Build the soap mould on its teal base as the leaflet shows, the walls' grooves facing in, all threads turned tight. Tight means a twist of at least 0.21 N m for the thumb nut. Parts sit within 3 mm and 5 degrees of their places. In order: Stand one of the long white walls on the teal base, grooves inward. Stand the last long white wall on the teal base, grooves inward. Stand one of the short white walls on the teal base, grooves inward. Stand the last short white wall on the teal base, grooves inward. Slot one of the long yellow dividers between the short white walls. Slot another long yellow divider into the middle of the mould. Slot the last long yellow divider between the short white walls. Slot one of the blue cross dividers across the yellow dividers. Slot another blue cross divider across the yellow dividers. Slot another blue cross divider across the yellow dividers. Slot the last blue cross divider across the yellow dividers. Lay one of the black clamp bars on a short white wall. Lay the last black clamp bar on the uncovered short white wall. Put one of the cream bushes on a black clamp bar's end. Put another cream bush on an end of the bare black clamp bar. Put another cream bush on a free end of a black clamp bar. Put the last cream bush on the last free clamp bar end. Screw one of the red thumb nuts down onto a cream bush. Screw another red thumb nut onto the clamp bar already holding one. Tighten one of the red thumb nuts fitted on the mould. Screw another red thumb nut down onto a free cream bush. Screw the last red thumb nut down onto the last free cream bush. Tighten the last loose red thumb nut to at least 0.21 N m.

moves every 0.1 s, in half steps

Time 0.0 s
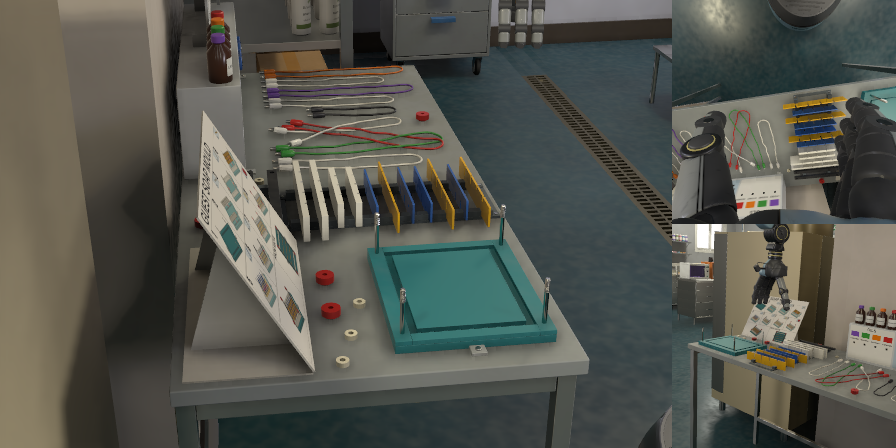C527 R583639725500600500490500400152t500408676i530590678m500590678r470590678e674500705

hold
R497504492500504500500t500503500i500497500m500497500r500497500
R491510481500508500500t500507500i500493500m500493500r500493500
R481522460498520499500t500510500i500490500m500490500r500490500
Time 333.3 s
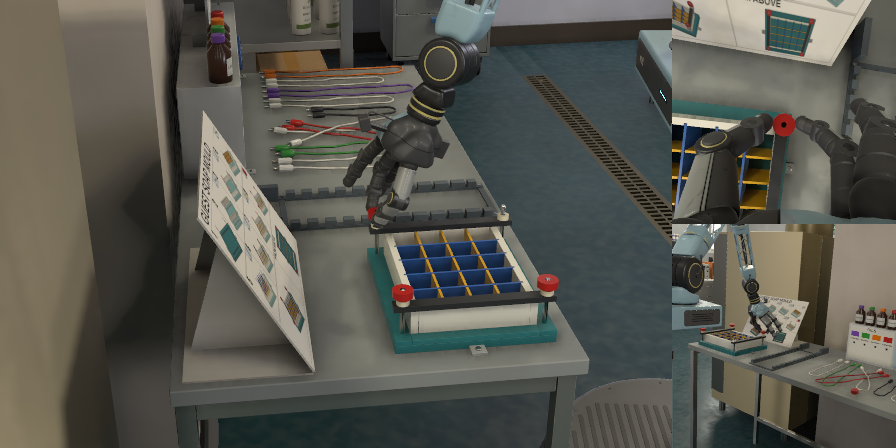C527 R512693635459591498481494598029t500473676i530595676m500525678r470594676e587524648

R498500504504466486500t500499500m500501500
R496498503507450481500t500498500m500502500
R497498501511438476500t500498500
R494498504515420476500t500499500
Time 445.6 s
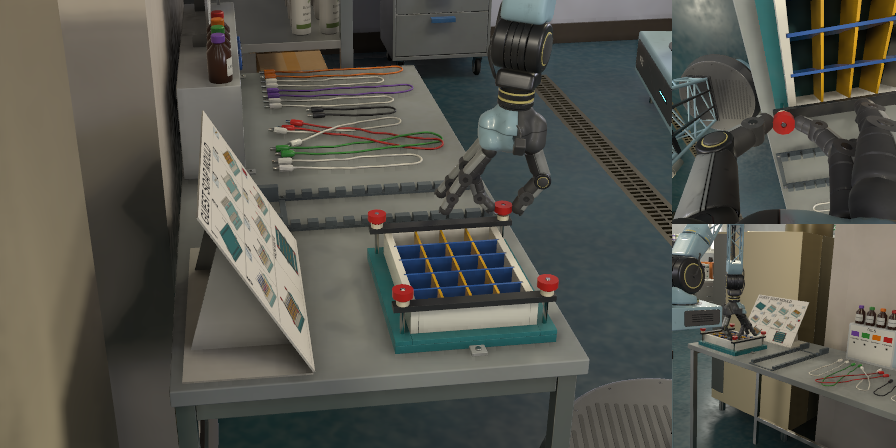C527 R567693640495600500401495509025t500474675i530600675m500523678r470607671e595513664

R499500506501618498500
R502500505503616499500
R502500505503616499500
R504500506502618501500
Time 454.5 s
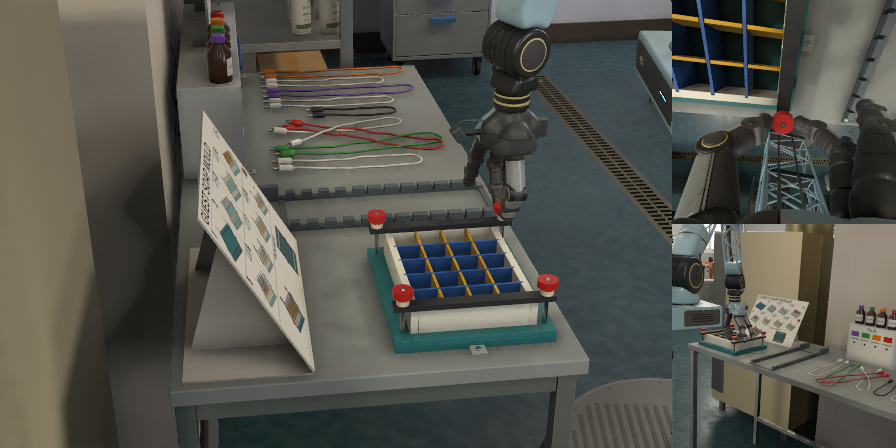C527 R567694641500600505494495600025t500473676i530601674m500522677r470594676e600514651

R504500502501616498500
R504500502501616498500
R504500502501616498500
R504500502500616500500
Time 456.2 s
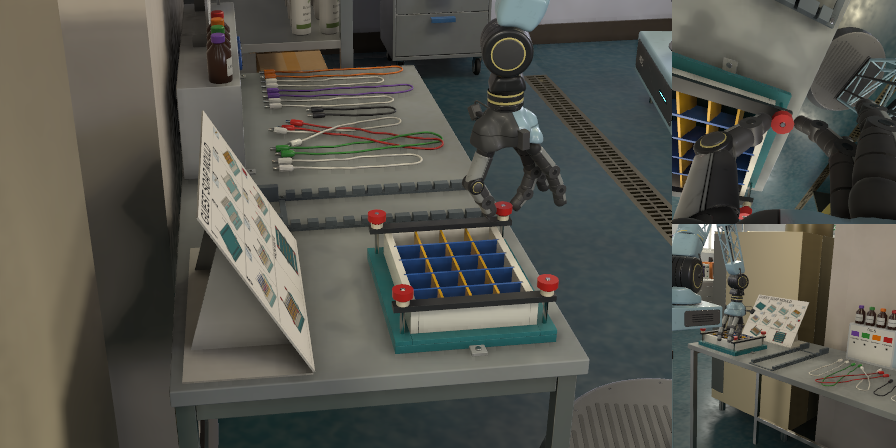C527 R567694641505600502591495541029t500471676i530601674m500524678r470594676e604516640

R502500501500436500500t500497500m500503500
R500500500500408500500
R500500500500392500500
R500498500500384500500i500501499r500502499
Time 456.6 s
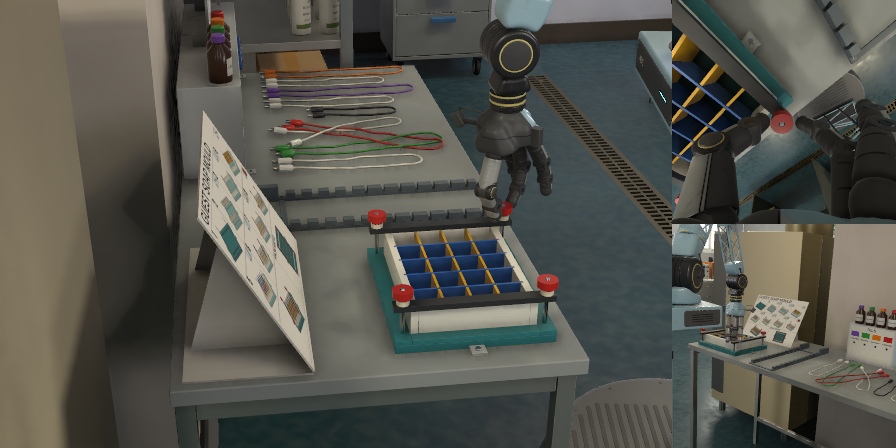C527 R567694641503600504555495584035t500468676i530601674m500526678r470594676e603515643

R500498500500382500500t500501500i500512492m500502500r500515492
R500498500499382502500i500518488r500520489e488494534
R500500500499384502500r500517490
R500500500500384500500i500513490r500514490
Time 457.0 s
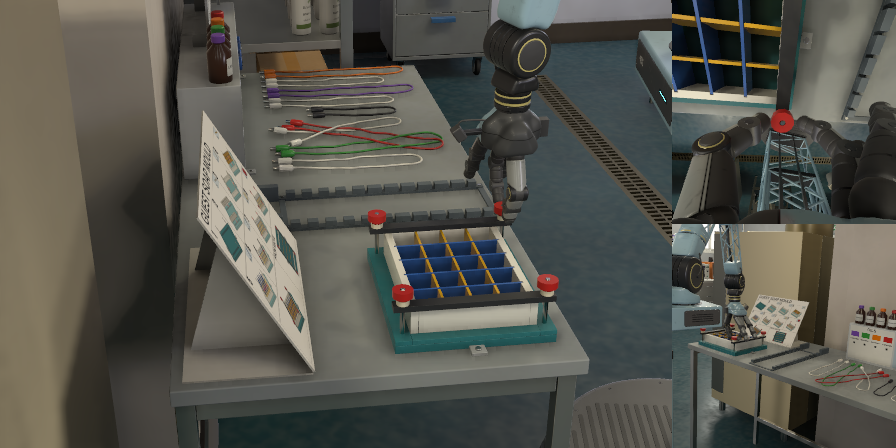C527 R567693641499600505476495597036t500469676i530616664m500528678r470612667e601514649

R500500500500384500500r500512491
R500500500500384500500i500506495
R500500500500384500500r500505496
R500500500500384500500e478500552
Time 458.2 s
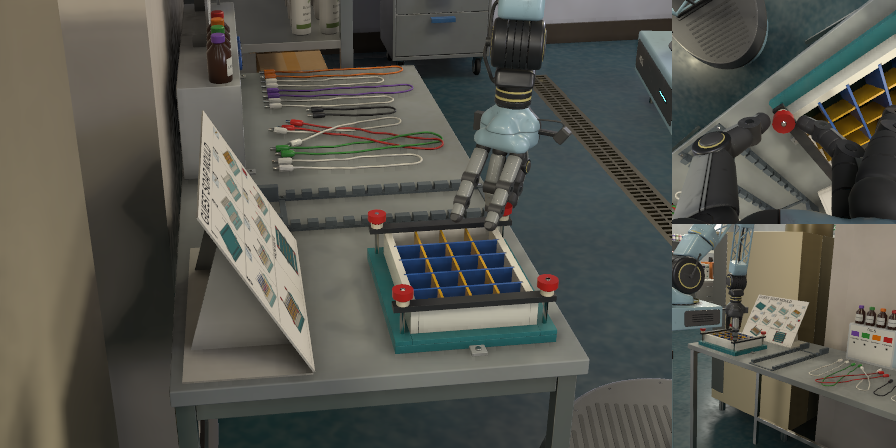C527 R567694641498600496454495411036t500469676i530625657m500528678r470624657e588517681

R499500502500402500500e466530586
R500500500500404500500
R500500500500406500500
R500500500500408500500
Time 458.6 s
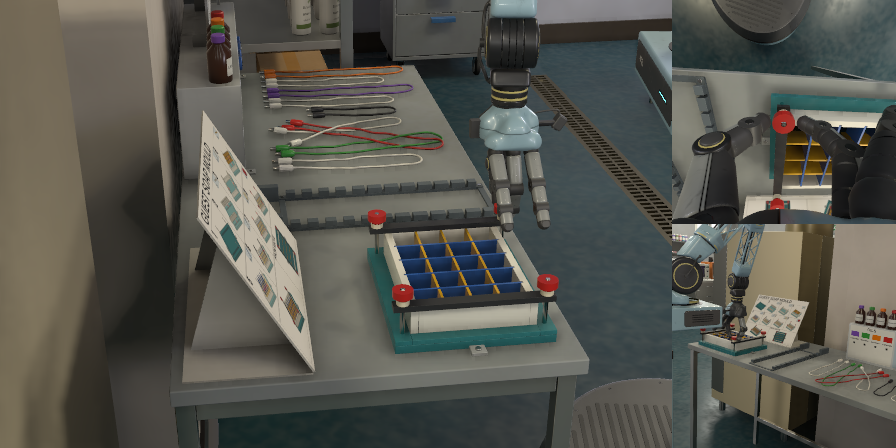C527 R567693641501600495520495402036t500469676i530625657m500528678r470624657e582522697

R500500500500408500500
R500502500500408500500
R499502502500406500500e474540556
R500500500500406500500
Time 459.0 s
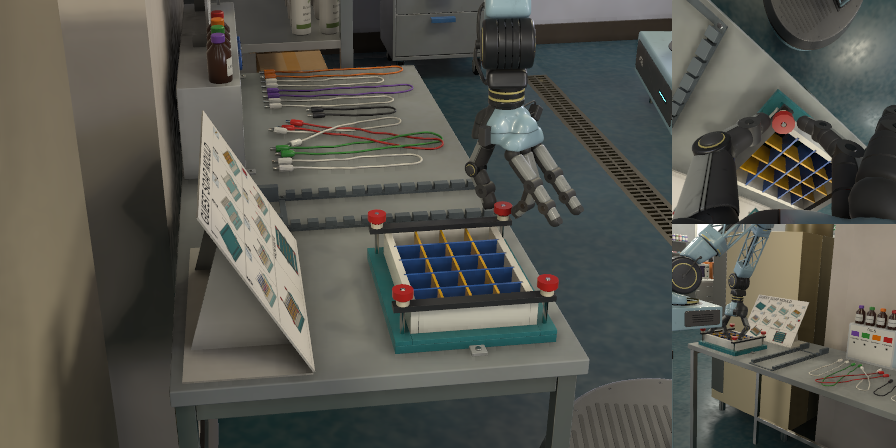C527 R567694641504600497575495434036t500469676i530625657m500528678r470624657e577529707

R500500500500412500500
R500500500500436500500
R500500500500462500500
hold
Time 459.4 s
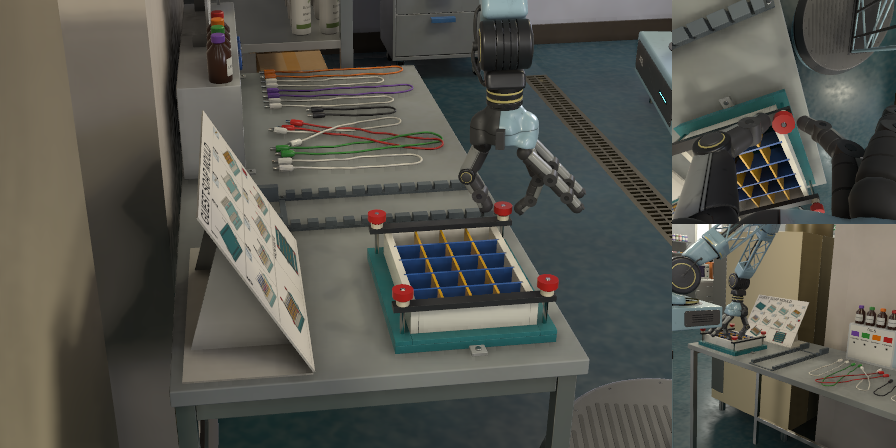C527 R567693641505600499597495476036t500469676i530625657m500528678r470624657e574534713

R502500501500496500500
hold
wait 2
R500500500500502500500t500504500m500497500
R501500498500504500500t500506500m500495500
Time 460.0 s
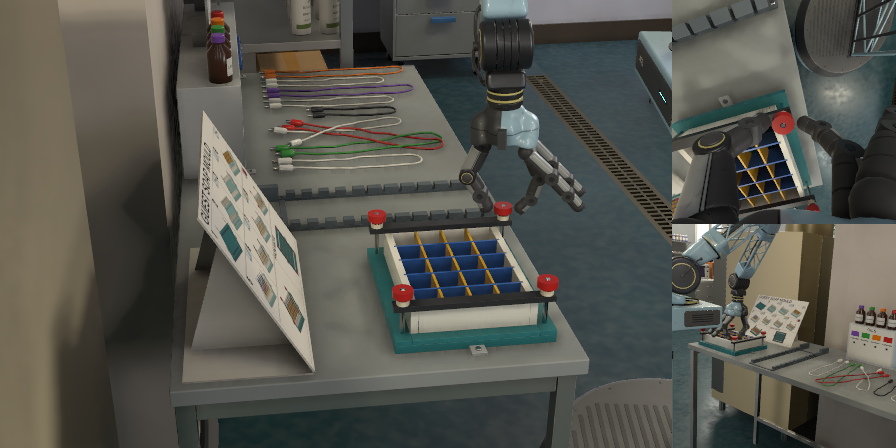C527 R567694641505600499597495477035t500470676i530625657m500528678r470624657e574534714

hold
R500500500500504500500t500501500m500495500
R500500500500504500500m500495500
R500500500500508500500t500506498m500494498
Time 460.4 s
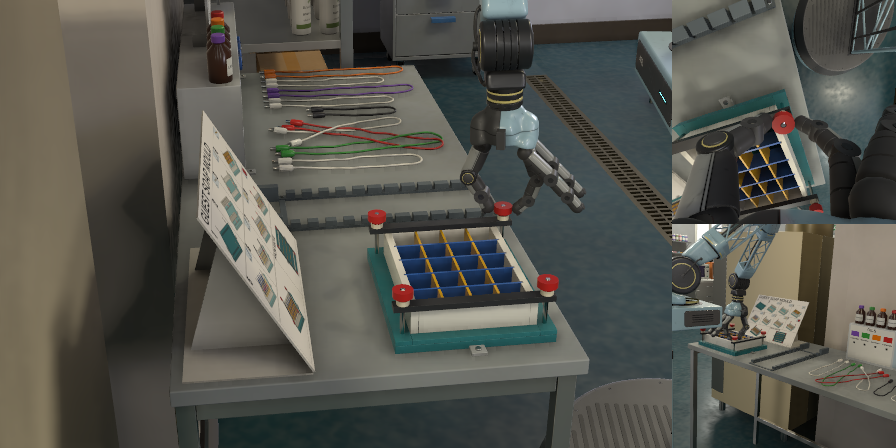C527 R567694641505600499597495475028t500472677i530625657m500524678r470624657e574534713

R500500500500528500500t500516495i500497503m500481493r500494505e503494495
R500500500500554500500t500524491i500493506m500469486r500493506
R500500500500576500500t500525489i500491508m500466483r500493506
R500498500500588500500t500525490i500492506m500464483r500492506
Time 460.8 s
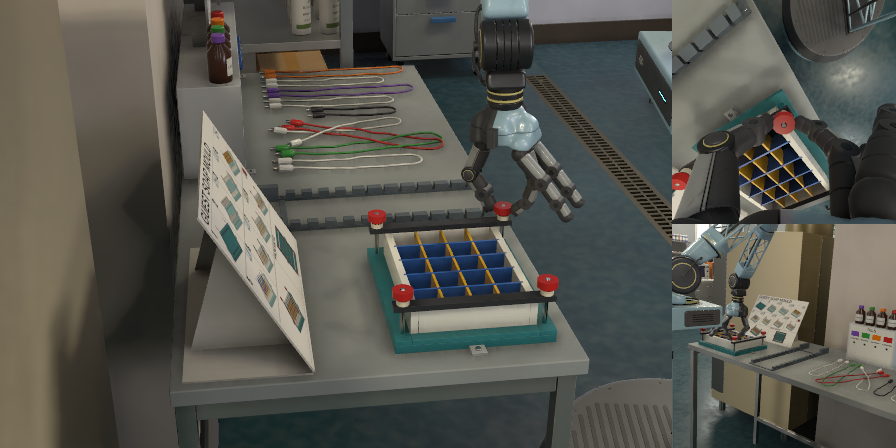C527 R567694641504600497583495445024t500475676i530619662m500523678r470618662e575531710

R500498500500594500500i500492506r500492506
R500498500500594500500i500493505r500492506e524468454
R500498500500594500500r500492505
R500498500498594499500r500492505
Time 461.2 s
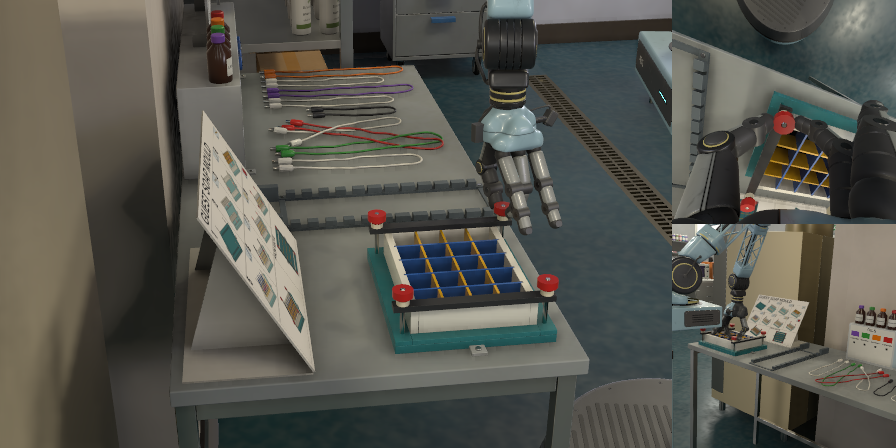C527 R567694641502600495533495406024t500475676i530607671m500523678r470609669e580524700

R500498500500594500500
R500498500500594500500i500502499r500493504
R498498499500596500500
R498498499500598500500
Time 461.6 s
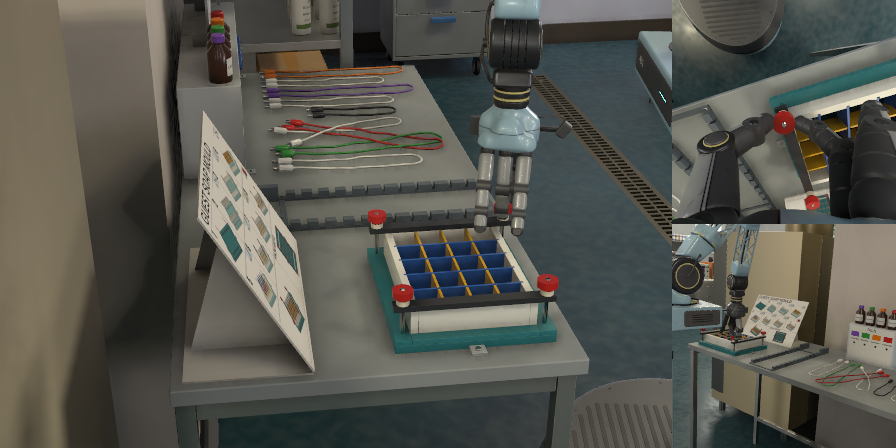C527 R567694641499600495468495406024t500475676i530607671m500523678r470601674e586518686

R498498499500600500500
R499498502501604498500r500498501
R499498502501610498500
R499500502500614500500e527490433
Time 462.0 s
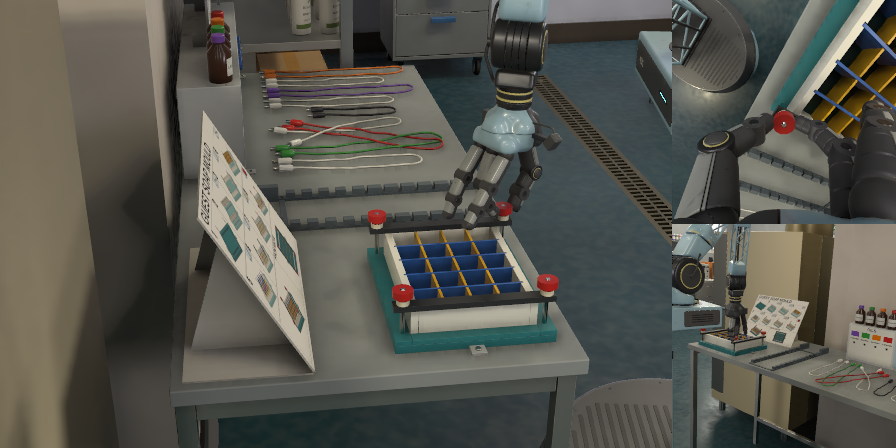C527 R567694641497600497413495451024t500475676i530608670m500523678r470599675e592515672

R499498502502616501500
R498498504503618499500
R498500504501618498500
R500500504500616500500
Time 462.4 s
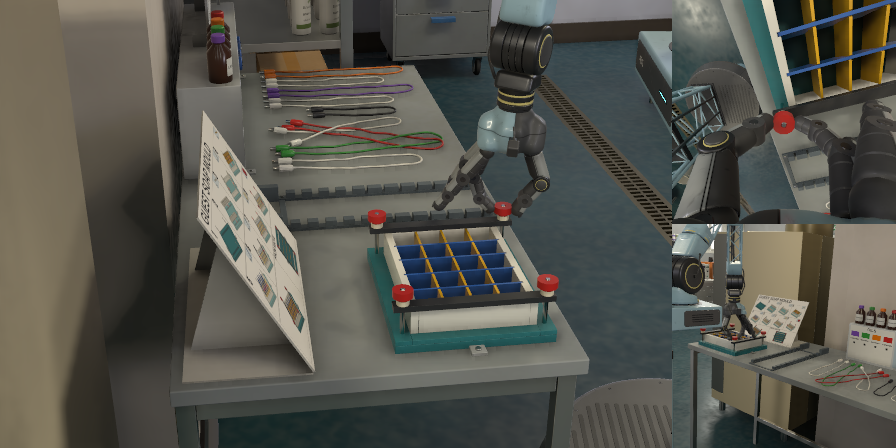C527 R567694640496600501405496530024t500475676i530608670m500522678r470598675e596514660

R500498504502602501500
R502500505503586499500
R502500505501570498500
R502500505500560500500
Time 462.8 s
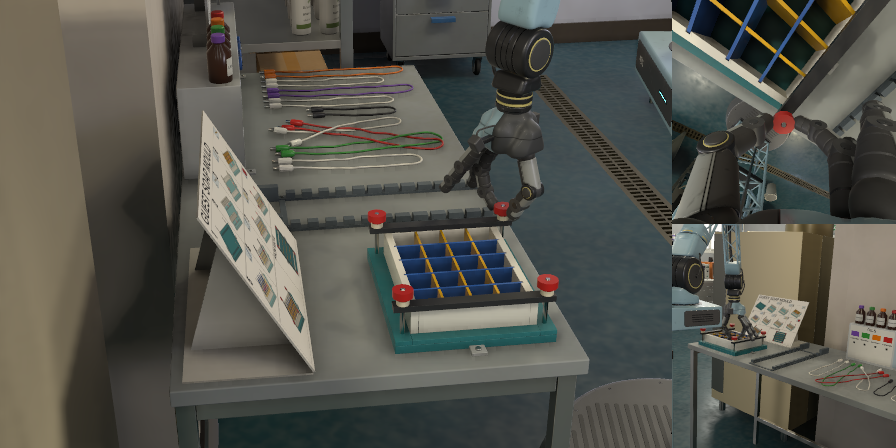C527 R567694641497600504441496580024t500475676i530608670m500522678r470598675e599514653

R502500505500554500500
R503500504501554498500
R503500504501554498500
R503500504501554498500
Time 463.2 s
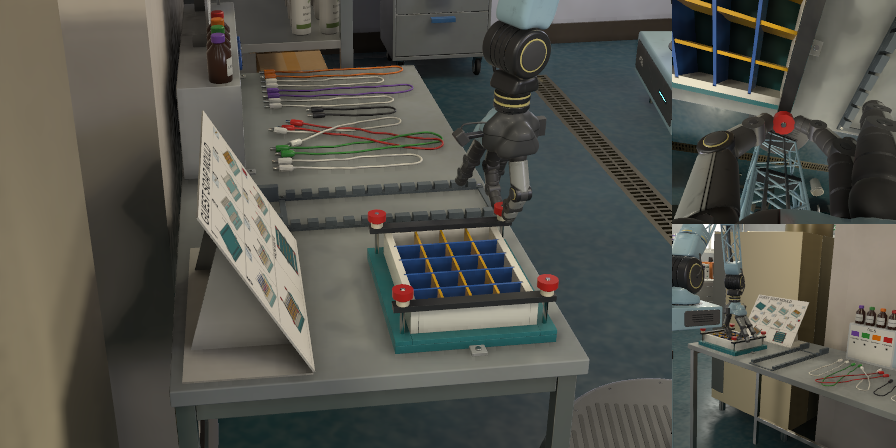C527 R567694641499600504470496595024t500475676i530608670m500522678r470598675e600514650

R505500504503554499500e503502488
R505500504501554498500
R505500504500554500500
R505500504500554500500
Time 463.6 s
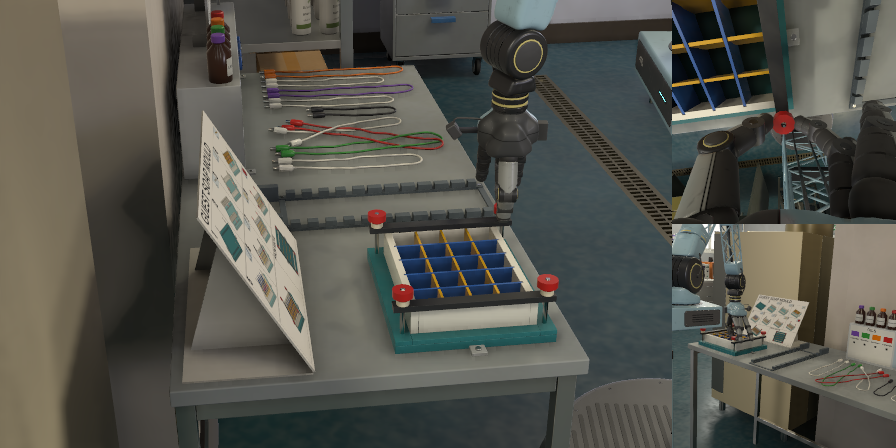C527 R567694641501600504512496599024t500475676i530608670m500522678r470598675e601514648

R505500504501556498500
R503500504501554498500
R505500504501542498500
R505498504500530500500
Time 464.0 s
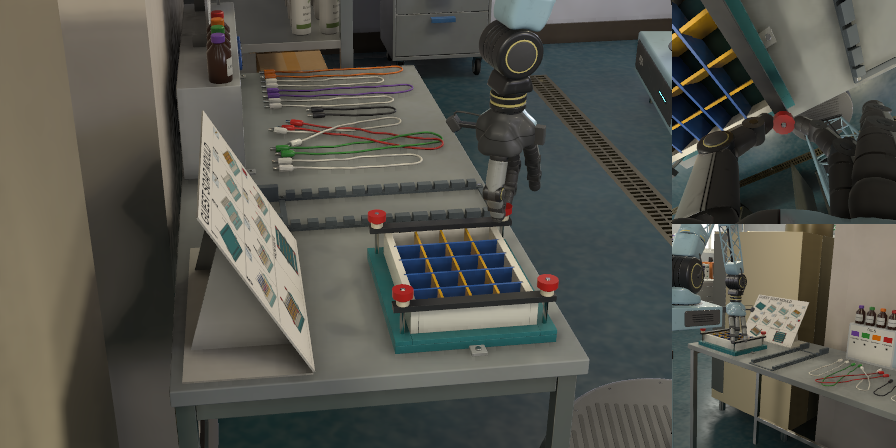C527 R567694641502600504545495589024t500475676i530608670m500522678r470598675e602515645

R500500500500498500500
hold
hold
hold
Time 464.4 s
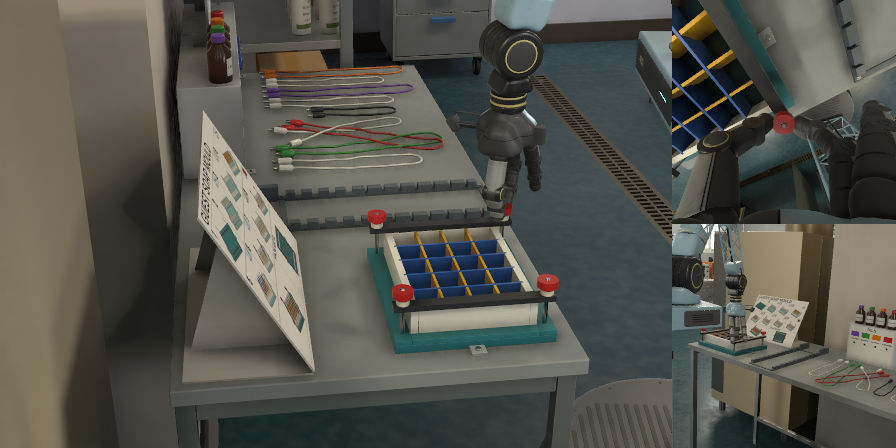C527 R566694641502600504544495590024t500475676i530608670m500522678r470598675e602515645

R502500501500502500500
hold
R502500501500508500500
R500498500500516500500
R499500502500516500500
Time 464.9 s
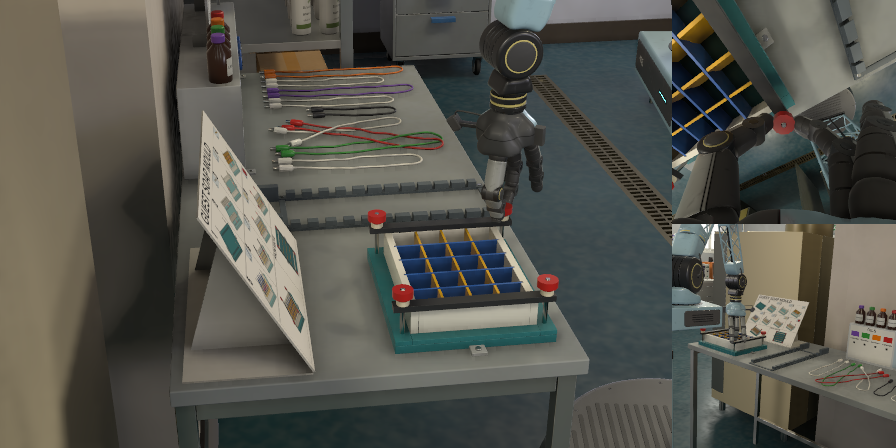C527 R566694641502600504548495588024t500475676i530608670m500522678r470598675e602515645

R499500502500510500500
hold
hold
R502500501500500500500t500516494m500476490r500499500
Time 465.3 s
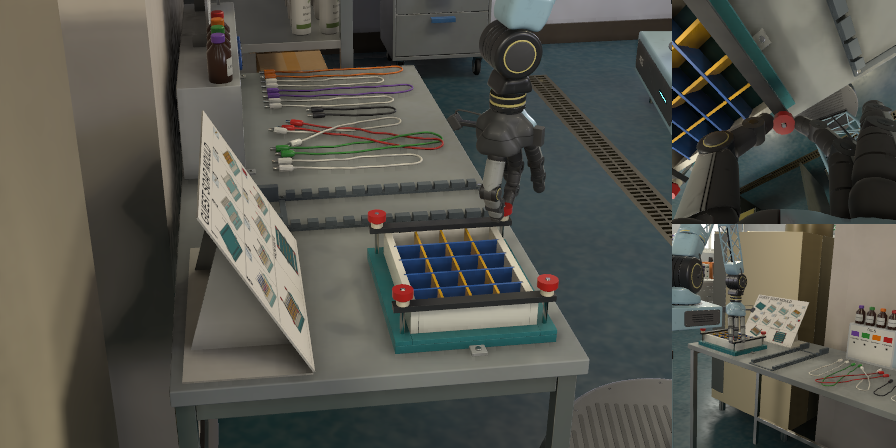C527 R566694641502600504551495586024t500475676i530608670m500522678r470598675e602515645

Rt500504499m500494498r500499500
R500500500500498500500t500499500m500500501r500501500
Rm500501500r500501500
R499500502500498500500t500499500
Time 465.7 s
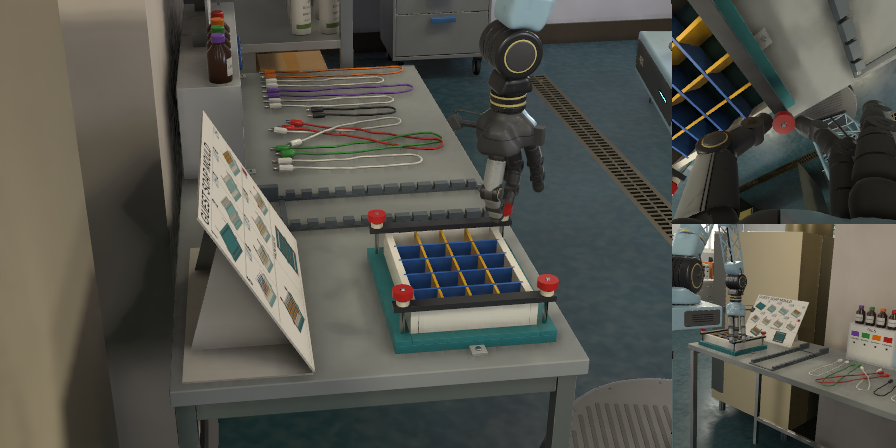C527 R566694641502600504549495587029t500473676i530608670m500525679r470599675e602515645

R499498502500498500500m500500499
R499484502t500497500m500503500
R496468500500496500500t500493499i500507495m500508499r500511494
R487450499500474500500t500492499i500511491m500507500r500518488
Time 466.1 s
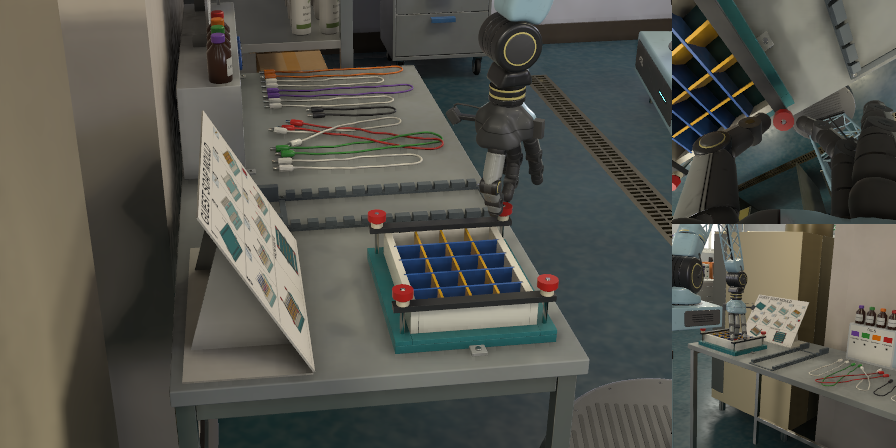C527 R566690641502600504546495588037t500469676i530611668m500529678r470605672e604513646

R478446496500448500500t500496500i500512491r500517488
R467450496500418500500t500499500i500508493m500501500r500513490
R462462496500398500500i500507494r500510492
R457472498502386501500r500507494
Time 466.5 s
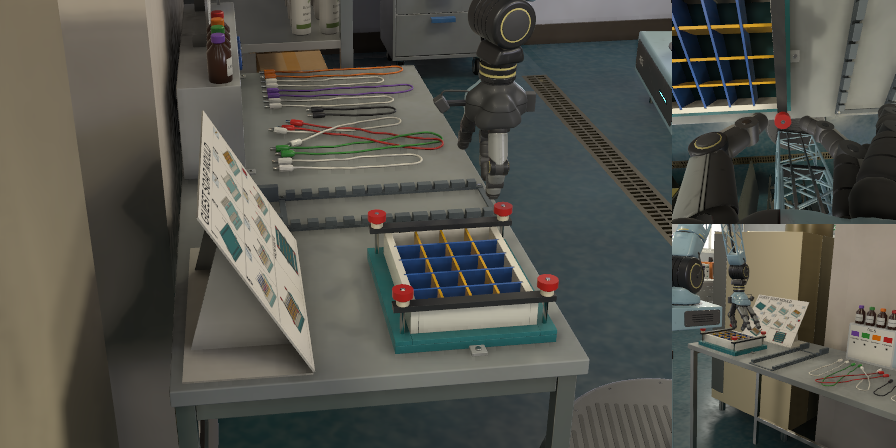C527 R560681640500600504498496600042t500466676i530621660m500531678r470620661e609508653

R455478497502386501500e479496554
R456484495500386500500i500502498r500503498e474500556
R455488497500390500500e469504556
R453492496500392500500
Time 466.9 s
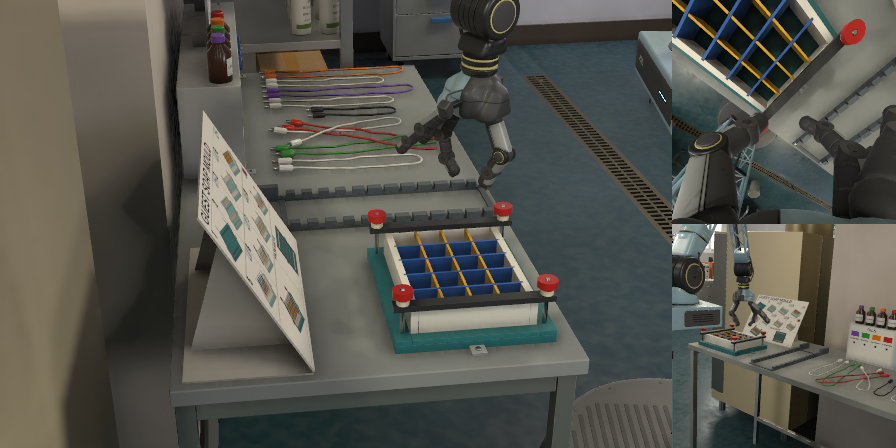C527 R550677639496600503421495561042t500466676i530624657m500531678r470625657e604508664

R453492496500394500500
R452494495500396500500
R451496497500400500500
R449500496500402500500
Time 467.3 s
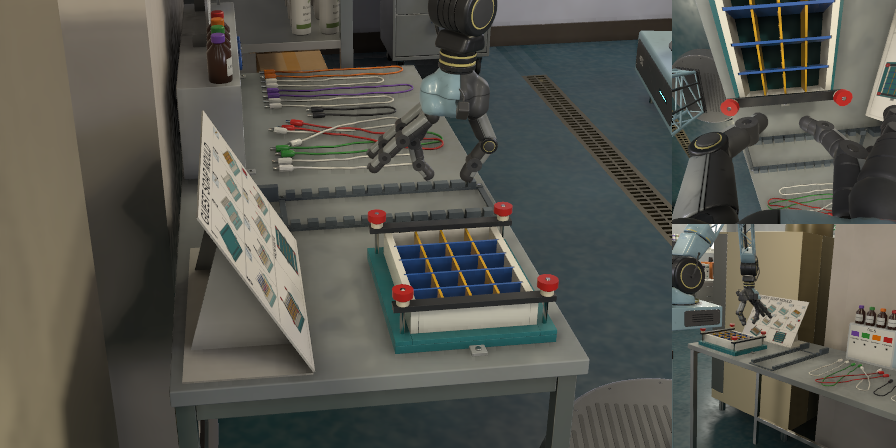C527 R540676638495600500400495494042t500466676i530625657m500531678r470625657e597510674

R447502495500402500500
R451504497500400500500e450534569
R453504496500400500500
R453504496498400499500
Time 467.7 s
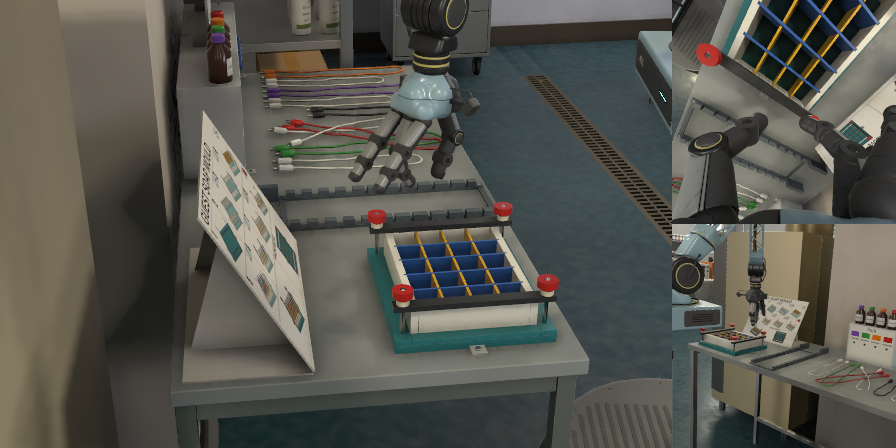C527 R531677637497600497428496431042t500466676i530625657m500531678r470625657e587517687

R456508495498402499500
R458510496500404500500
R461514497499404502500
R462516496499404502500
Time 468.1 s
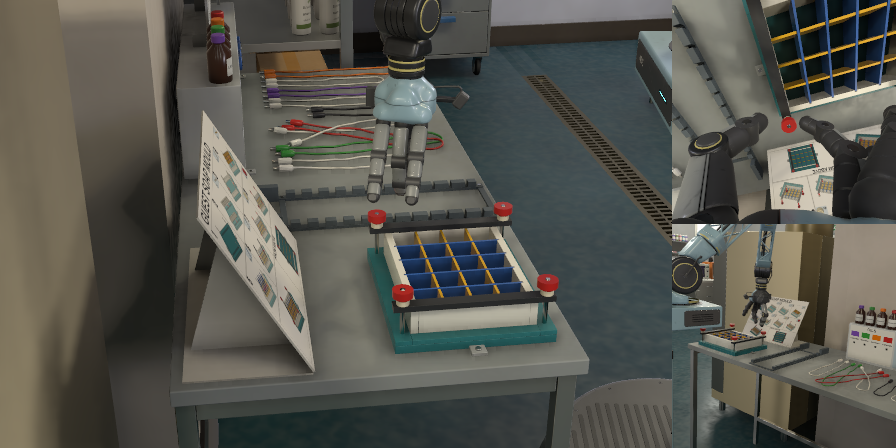C527 R523679636499600496479495402042t500466676i530625657m500531678r470625657e577527700

R463520498500404500500e451566559
R464524496500404500500
R466530497500406500500
R470540497500424500500
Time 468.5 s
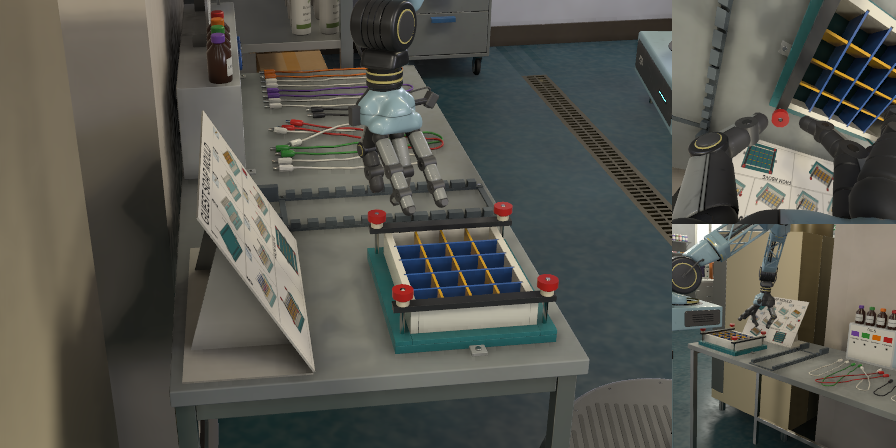C527 R516684636503600496545495411042t500466676i530625657m500531678r470625657e568540710

R476550495499448502500
R484548497499474502500
R492538498
R498520499
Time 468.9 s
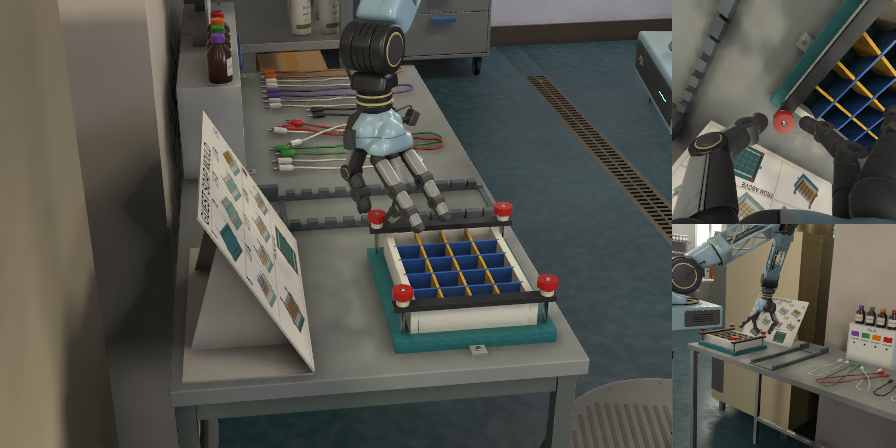C527 R512693635504600496565495424042t500466676i530625657m500531678r470625657e561550711

hold
hold
R499498502500500500500
hold
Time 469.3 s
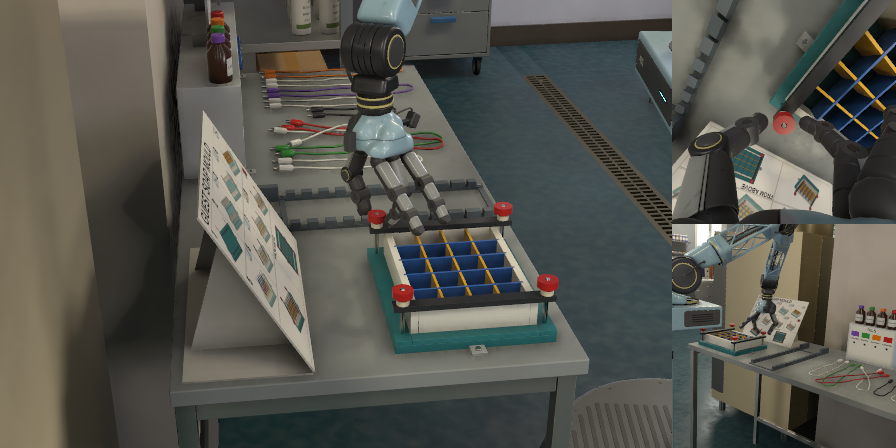C527 R512694635503600496565495424042t500466676i530625657m500531678r470625657e561550711

R500500500
hold
hold
hold
R501500498t500503500m500498500
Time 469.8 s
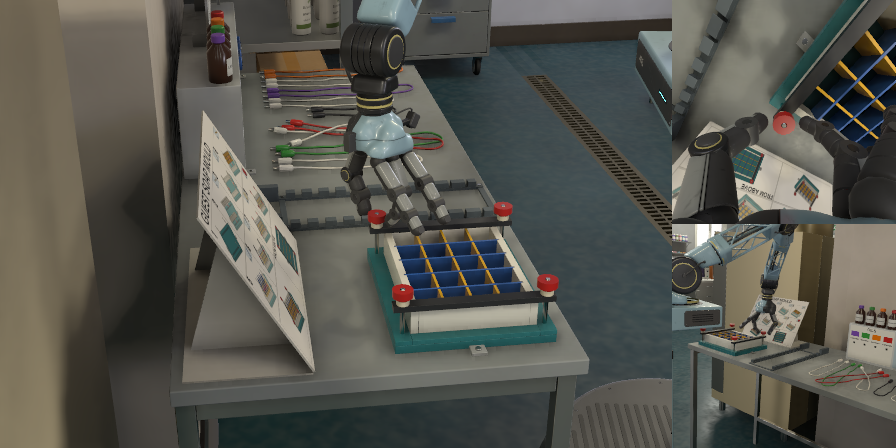C527 R512694635503600496565495424042t500466676i530625657m500531678r470625657e561550711

R499500497500502500500t500505500m500496500
R499500497500504500500t500505500m500496500
R500500500500504500500t500505500m500496500
R500500500500504500500t500505500m500496500
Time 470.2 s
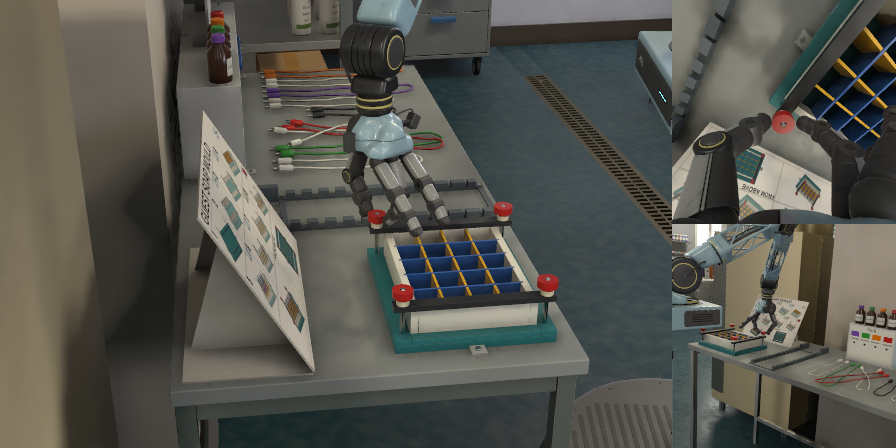C527 R512694635503600496563495423032t500471676i530625657m500527678r470625657e561550710

R500500500500504500500t500505500m500496500
R500500500500504500500t500499500m500496500
R503500499500508500500t500501500m500499500
R501500498500528500500t500510497i500497503m500487496r500497502e503492493
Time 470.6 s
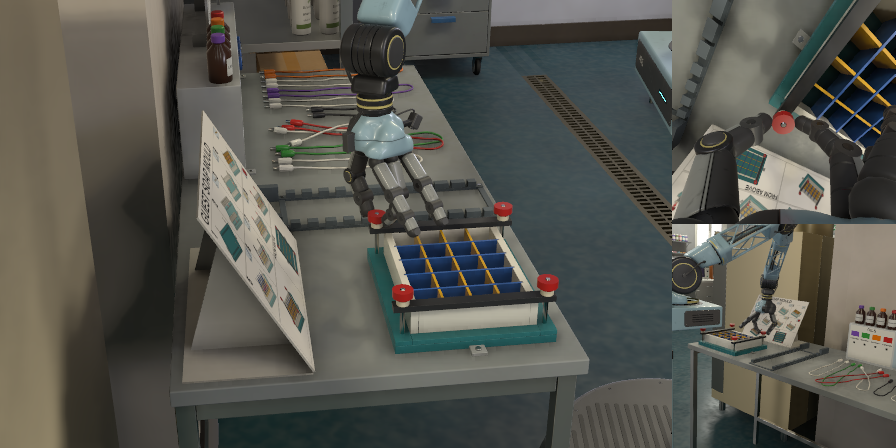C527 R513694635503600496559495420029t500472676i530625657m500525678r470625657e561550709

R500500500500552500500t500519493i500494505m500475490r500494505
R500500500500574500500t500525490i500493506m500466484r500493506
R501500498500588500500i500492506r500492506
R501498498500596500500t500523491i500492506m500466485r500492506
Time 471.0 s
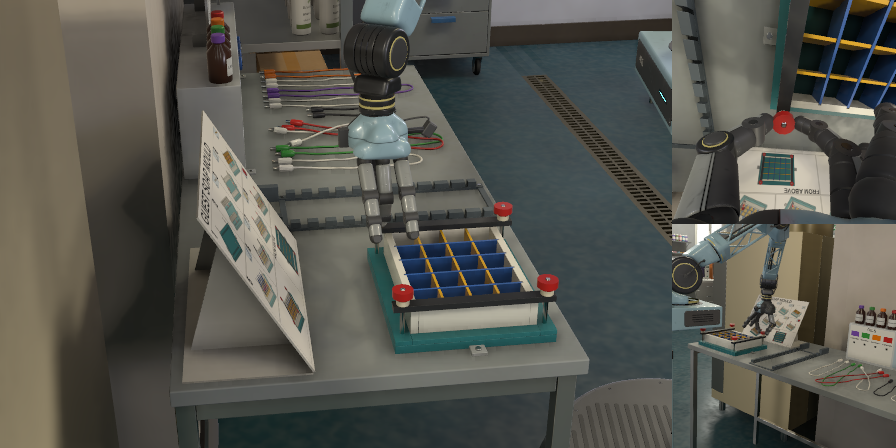C527 R512694635501600495511495401024t500475675i530617663m500523677r470616664e563545703

R500498500500598500500i500492506r500492506e519464449
R500498500500600500500i500492505r500492505
R500498500500600500500i500492505r500492505
R500498500500602500500i500492505m500466484r500492505
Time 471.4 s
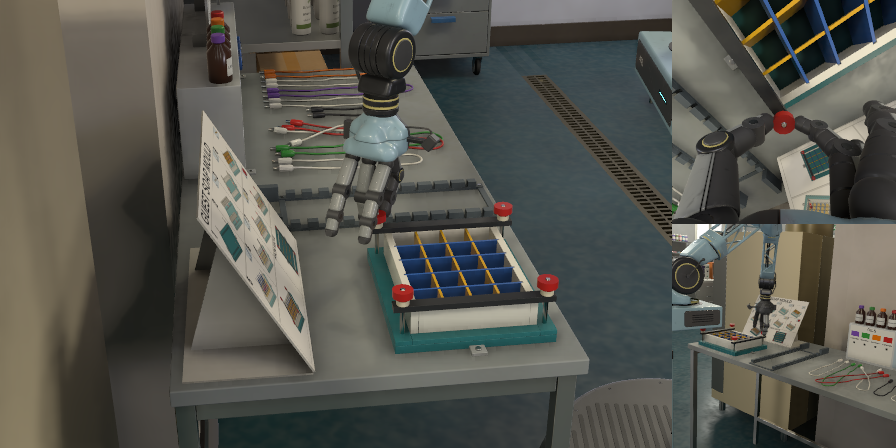C527 R512694635498600496445495417024t500475675i530607670m500523677r470606670e567538692

R500498500500604500500i500492505r500492505
R500498500500606500500i500492505r500492504
R500498500500608500500
R501498503500610500500e521482432
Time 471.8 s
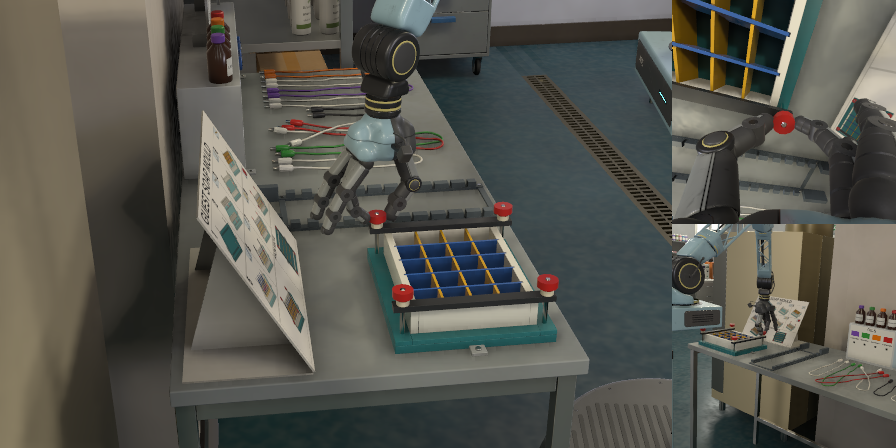C527 R512694635496600498406495467024t500475675i530599675m500523677r470598675e571533678

R501498503500610500500r500496501
R501500503500612500500
R501498503502612501500
R501498503502610501500
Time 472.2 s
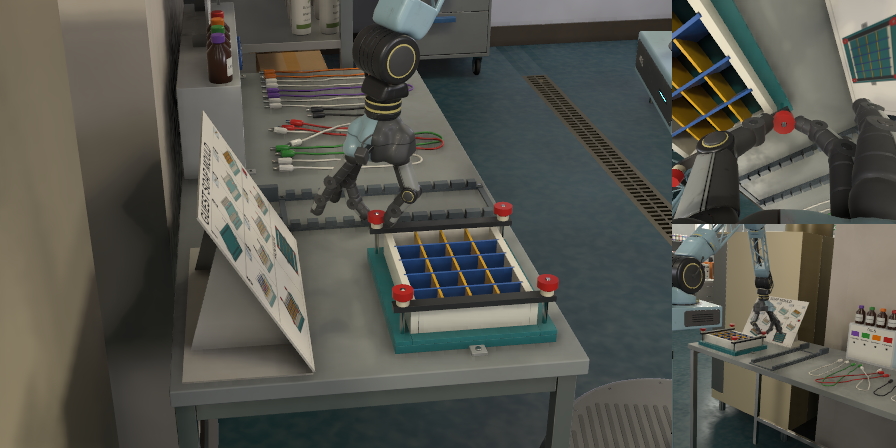C527 R512694635496600502414495551024t500475675i530598675m500523677r470594676e575531664

R503500504500598500500
R503500504500582500500e512502461
R501498503500568500500
R500498500500560500500
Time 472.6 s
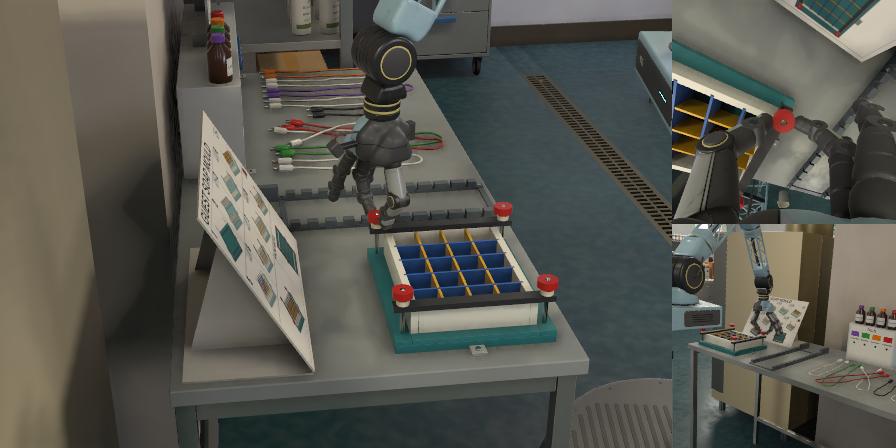C527 R512694635497600504450495586025t500475675i530598676m500523677r470594676e578531655

R500500500500500500500
hold
hold
hold
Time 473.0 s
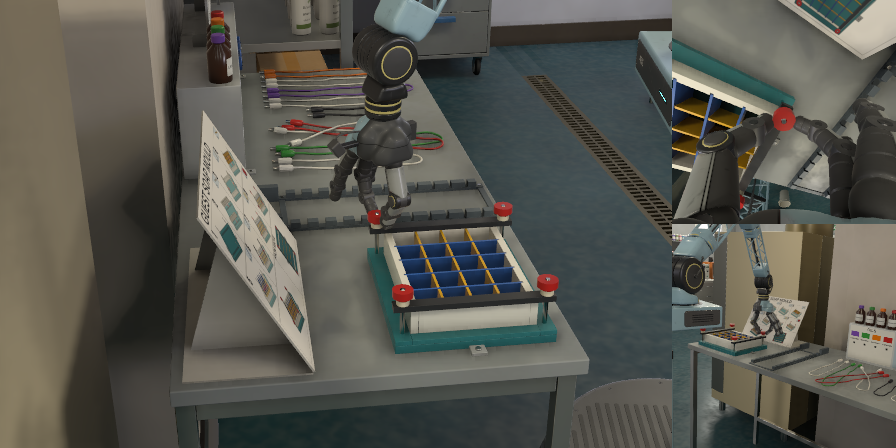C527 R513694635498600504450495587023t500475675i530598676m500522677r470594676e578531655

hold
R495500497500500500500
R497500496500518500500
R497500496499532502500
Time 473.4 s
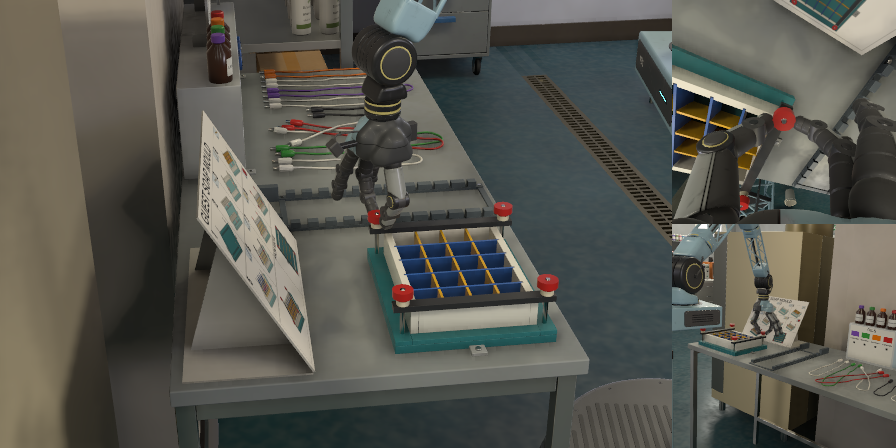C527 R513694635498600504458495591023t500475675i530598676m500522677r470594676e578531654

R497500496499528502500
hold
R495500497
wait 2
R500500500500500500500
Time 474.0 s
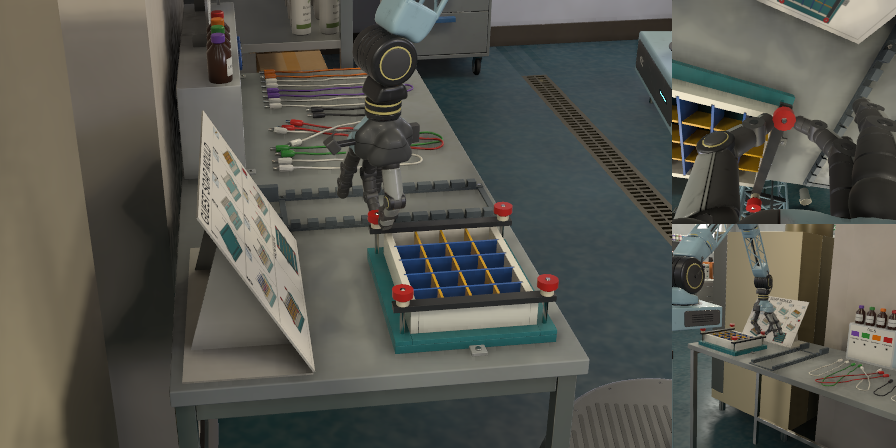C527 R513694635498600504466495594023t500475675i530598676m500522677r470594676e579531652

hold
hold
hold
R500500500
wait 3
R496500498500500500500t500516494m500476490
R495500497500498500500t500505499m500493498
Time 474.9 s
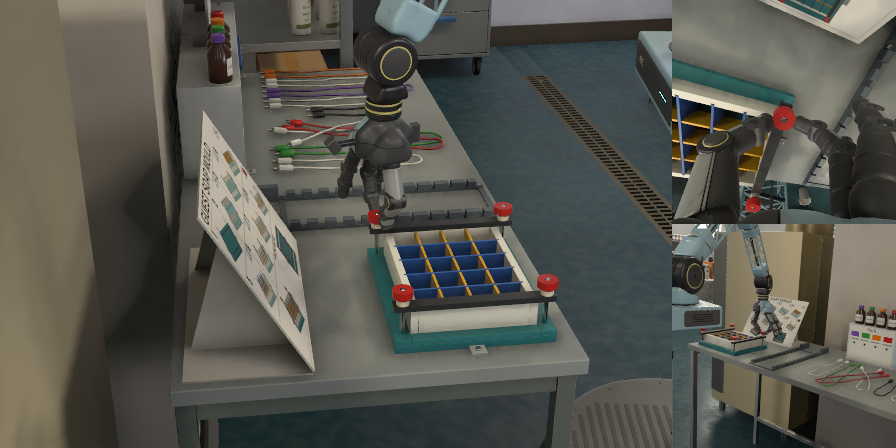C527 R513694635498600504465495594023t500476675i530598676m500522677r470594676e579531652

R495500497500496500500t500499500m500500501
R495500497m500501500
R495500497500496500500t500499500
R496498498m500500499
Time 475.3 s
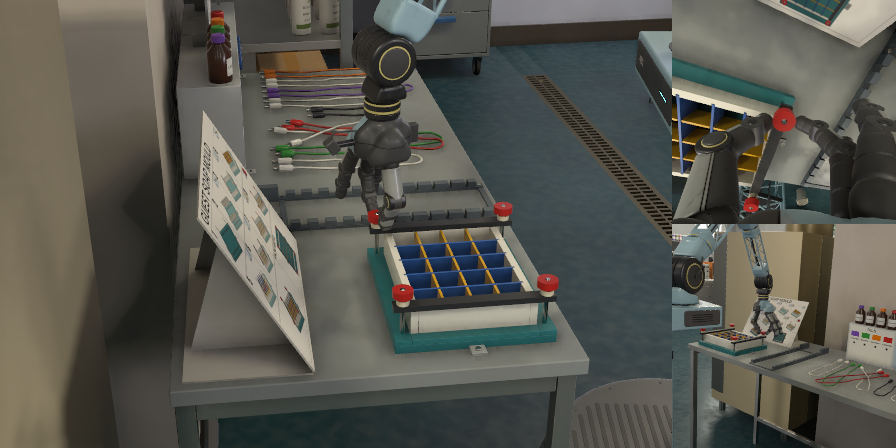C527 R513694635498600505463495593028t500473676i530598676m500525678r470594676e579531652

R500486500t500497499i500503498m500502499r500504498
R502468501t500492500i500512493m500507500r500513494
R505440498t500488500i500516490m500512500r500520489
R512416497t500487500i500516489m500513500r500517490
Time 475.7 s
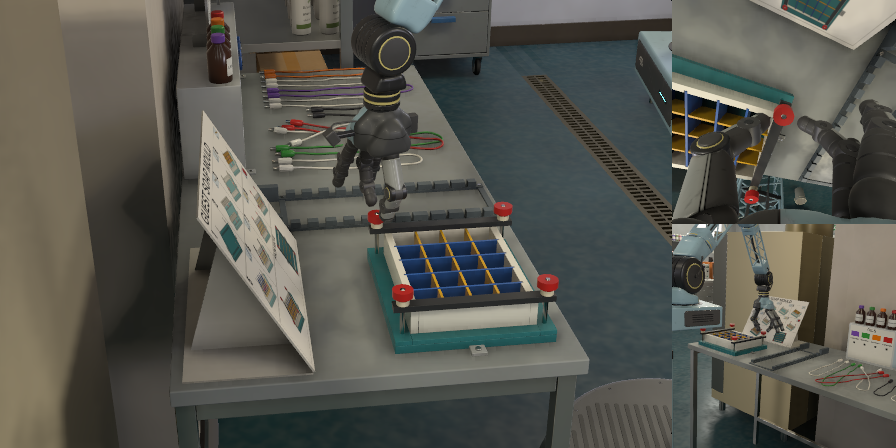C527 R513688635498600504462495592041t500467676i530608670m500531678r470606671e582527654

R528394491t500488500i500514489m500512500r500515490
R547388484498500499500t500489500i500511491m500511500r500511492
R571400476496502498500t500488500i500508494m500511500r500509493
R594424469t500488500m500511500
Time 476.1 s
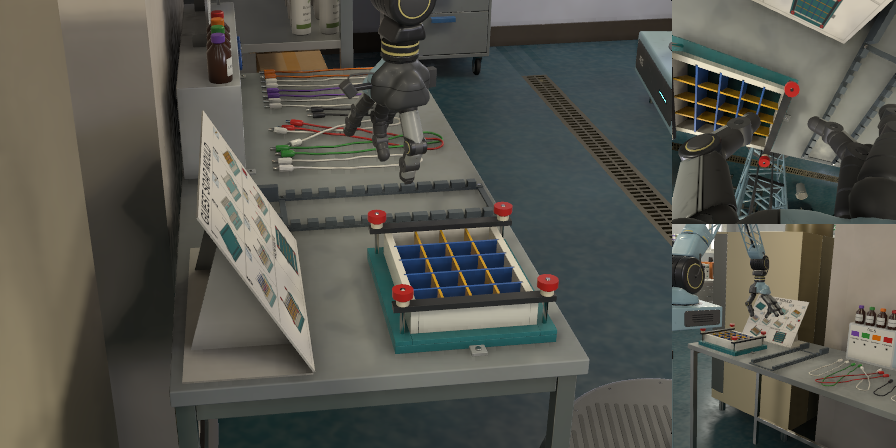C527 R521667632498600503463496593068t500454676i530623658m500545678r470622660e598514657

R613454462497502496500t500487500i500502499m500511500
R621478457497502496500t500487500m500512500
R620494461497504496500t500487500m500512500r500501499
R610500463t500488500i500501499m500512500
